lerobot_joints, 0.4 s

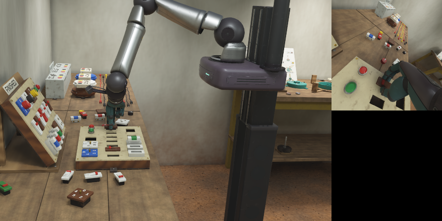R joints 24 75 33 96 86 -66 -19, 498 -97 56, 1 1 -100, -3 -100 -1, 20, tips 15 27 124, 24 62 126, 6 63 126, -10 42 56, -22 42 51. Torso joints 848. Base. Camera 549 1355 559, -18 -94 -28, -98 17 6
{"j1.pos": 24.4, "j2.pos": 74.5, "j3.pos": 32.8, "j4.pos": 96.3, "j5.pos": 86.2, "j6.pos": -66.1, "j7.pos": -19.5, "grip.pos": 21, "thumb_x.pos": 15.1, "thumb_y.pos": 26.9, "thumb_z.pos": 124.3, "index_x.pos": 23.6, "index_y.pos": 62.0, "index_z.pos": 125.7, "middle_x.pos": 6.1, "middle_y.pos": 62.8, "middle_z.pos": 125.5, "ring_x.pos": -9.9, "ring_y.pos": 42.5, "ring_z.pos": 55.9, "little_x.pos": -21.8, "little_y.pos": 41.5, "little_z.pos": 50.7, "t1.pos": 847.9, "forward.pos": 0.0, "left.pos": 0.0, "turn_left.pos": 0.0}

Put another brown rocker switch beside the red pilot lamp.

{"j1.pos": 24.9, "j2.pos": 71.4, "j3.pos": 33.7, "j4.pos": 98.3, "j5.pos": 87.7, "j6.pos": -67.3, "j7.pos": -20.3, "grip.pos": 31, "thumb_x.pos": 15.1, "thumb_y.pos": 22.9, "thumb_z.pos": 124.3, "index_x.pos": 23.2, "index_y.pos": 68.9, "index_z.pos": 125.7, "middle_x.pos": 6.1, "middle_y.pos": 68.7, "middle_z.pos": 125.4, "ring_x.pos": -9.9, "ring_y.pos": 42.5, "ring_z.pos": 56.9, "little_x.pos": -21.2, "little_y.pos": 41.1, "little_z.pos": 51.0, "t1.pos": 847.9, "forward.pos": 0.0, "left.pos": 0.0, "turn_left.pos": 0.0}
